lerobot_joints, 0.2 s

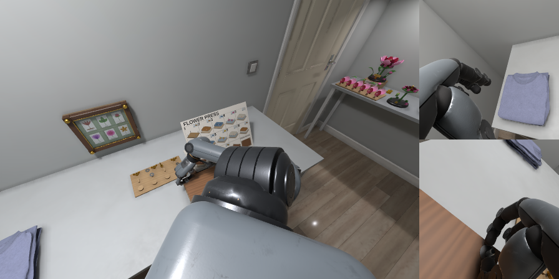R joints -27 39 12 104 76 -66 -67, 337 -434 62, -1 -1 -100, 65 76 -1, 8, tips 17 29 108, 25 61 109, 6 45 65, -13 42 58. L joints 67 74 -29 132 78 -101 68, 497 162 578, 0 0 -100, -100 0 0, 96, tips 17 13 122, 29 -106 123, 6 -107 125, -18 -107 121. Torso joints 814. Base. Head -70 45. Camera 79 -77 772, 25 -67 -70, -94 -35 0
{"right_j1.pos": -27.1, "right_j2.pos": 39.0, "right_j3.pos": 12.4, "right_j4.pos": 104.4, "right_j5.pos": 75.9, "right_j6.pos": -65.8, "right_j7.pos": -67.4, "right_grip.pos": 8, "right_thumb_x.pos": 17.3, "right_thumb_y.pos": 28.7, "right_thumb_z.pos": 108.0, "right_index_x.pos": 25.2, "right_index_y.pos": 60.8, "right_index_z.pos": 109.4, "right_middle_x.pos": 5.6, "right_middle_y.pos": 44.9, "right_middle_z.pos": 65.0, "right_ring_x.pos": -13.5, "right_ring_y.pos": 42.2, "right_ring_z.pos": 57.8, "left_j1.pos": 67.4, "left_j2.pos": 73.6, "left_j3.pos": -29.0, "left_j4.pos": 131.9, "left_j5.pos": 78.4, "left_j6.pos": -100.8, "left_j7.pos": 67.5, "left_grip.pos": 100, "left_thumb_x.pos": 16.9, "left_thumb_y.pos": 12.7, "left_thumb_z.pos": 121.9, "left_index_x.pos": 29.1, "left_index_y.pos": -106.0, "left_index_z.pos": 123.5, "left_middle_x.pos": 5.6, "left_middle_y.pos": -106.9, "left_middle_z.pos": 124.6, "left_ring_x.pos": -18.0, "left_ring_y.pos": -107.0, "left_ring_z.pos": 121.0, "t1.pos": 813.9, "forward.pos": 0.0, "left.pos": 0.0, "turn_left.pos": 0.0, "pan.pos": -69.7, "tilt.pos": 44.6}

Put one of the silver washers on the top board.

{"right_j1.pos": -27.1, "right_j2.pos": 39.0, "right_j3.pos": 12.4, "right_j4.pos": 104.4, "right_j5.pos": 75.9, "right_j6.pos": -65.8, "right_j7.pos": -67.4, "right_grip.pos": 5, "right_thumb_x.pos": 17.3, "right_thumb_y.pos": 29.7, "right_thumb_z.pos": 107.5, "right_index_x.pos": 25.2, "right_index_y.pos": 59.3, "right_index_z.pos": 108.9, "right_middle_x.pos": 5.6, "right_middle_y.pos": 44.9, "right_middle_z.pos": 64.9, "right_ring_x.pos": -13.4, "right_ring_y.pos": 42.3, "right_ring_z.pos": 57.8, "left_j1.pos": 67.4, "left_j2.pos": 73.6, "left_j3.pos": -29.0, "left_j4.pos": 131.9, "left_j5.pos": 78.4, "left_j6.pos": -100.8, "left_j7.pos": 67.6, "left_grip.pos": 100, "left_thumb_x.pos": 16.8, "left_thumb_y.pos": 12.6, "left_thumb_z.pos": 122.0, "left_index_x.pos": 29.1, "left_index_y.pos": -106.0, "left_index_z.pos": 123.5, "left_middle_x.pos": 5.6, "left_middle_y.pos": -106.9, "left_middle_z.pos": 124.6, "left_ring_x.pos": -18.0, "left_ring_y.pos": -107.0, "left_ring_z.pos": 121.0, "t1.pos": 813.9, "forward.pos": 0.0, "left.pos": 0.0, "turn_left.pos": 0.0, "pan.pos": -69.6, "tilt.pos": 44.5}
